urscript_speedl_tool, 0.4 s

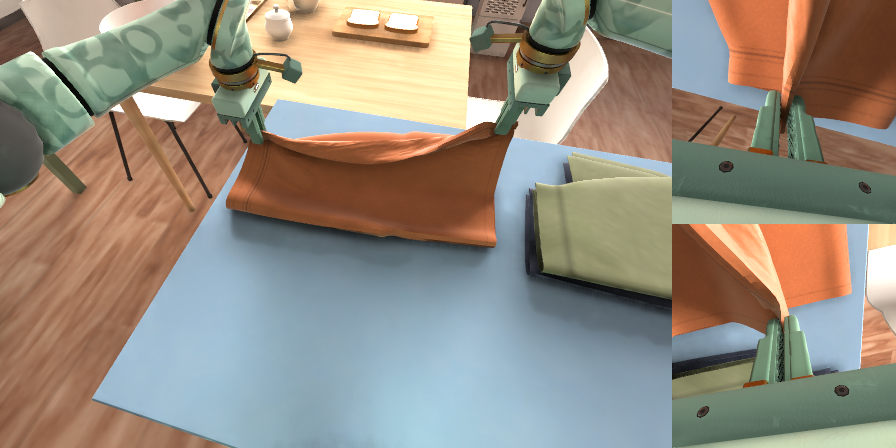R 287 353 454, 4 99 12, 22 -13 97, 3. L -144 392 478, 3 99 12, -26 13 -96, 9. Base. Head 0 55. Camera 474, 0 82 57, 100 0 0

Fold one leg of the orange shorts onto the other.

speedl(in_tool([0.000, 0.048, 0.072, -0.04, -0.01, -0.02]), a=5) # right
rq_move(255) # right
speedl(in_tool([-0.001, -0.023, 0.032, 0.04, -0.01, 0.00]), a=5) # left
rq_move(239) # left
set_base([0.000, 0.000, 0.000])
set_head([0.00, 0.00])
